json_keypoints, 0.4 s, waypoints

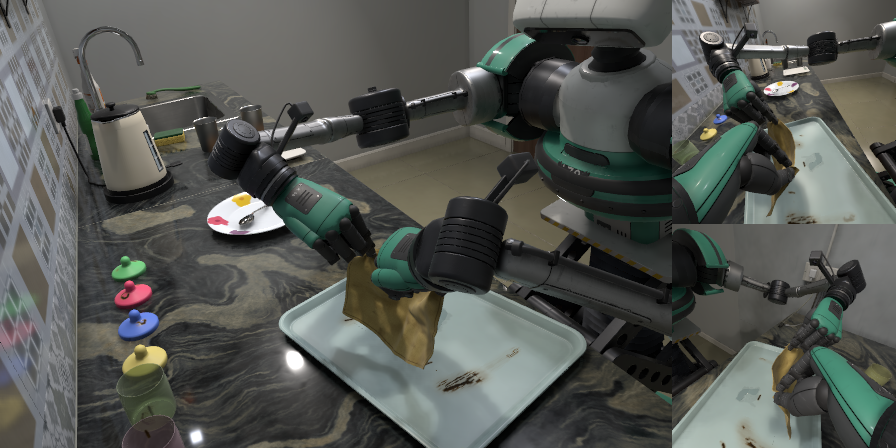R 523 11 145, -48 1 -88, -21 97 12, 0, tips 14 39 125, 16 53 126, 6 44 68, -10 42 60, -21 40 54. L 490 128 142, -41 -26 -87, -32 94 -12, 0, tips 15 -39 124, 17 -53 126, 6 -45 63, -10 -43 56, -22 -42 51. Camera 771 585 521, -30 -83 -47, -91 40 -13
{"right": {"points": [581.0, 9.8, 250.5, 525.4, 1.1, 144.0, 521.3, 20.5, 146.5], "thumb": [14.0, 38.7, 125.3], "index": [16.4, 52.6, 125.9], "middle": [6.2, 44.0, 67.9], "ring": [-9.8, 41.5, 60.4], "little": [-21.2, 40.3, 54.4]}, "left": {"points": [539.2, 158.6, 246.4, 486.4, 137.1, 140.4, 492.8, 118.3, 142.9], "thumb": [15.0, -38.7, 124.4], "index": [16.7, -52.6, 125.8], "middle": [6.4, -44.8, 62.8], "ring": [-10.0, -43.1, 55.9], "little": [-21.9, -41.6, 50.7]}}

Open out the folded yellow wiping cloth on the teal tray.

{"right": {"points": [581.0, 9.7, 250.5, 525.4, 1.0, 144.0, 521.3, 20.5, 146.5], "thumb": [15.1, 48.1, 122.4], "index": [17.5, 45.8, 123.7], "middle": [6.2, 44.0, 68.0], "ring": [-9.9, 40.9, 59.7], "little": [-20.8, 40.3, 54.4]}, "left": {"points": [539.0, 158.5, 246.5, 486.3, 136.9, 140.4, 492.8, 118.1, 142.9], "thumb": [15.9, -47.8, 121.7], "index": [18.3, -42.1, 121.9], "middle": [6.4, -44.8, 62.7], "ring": [-10.2, -43.4, 55.8], "little": [-21.5, -41.7, 50.7]}}
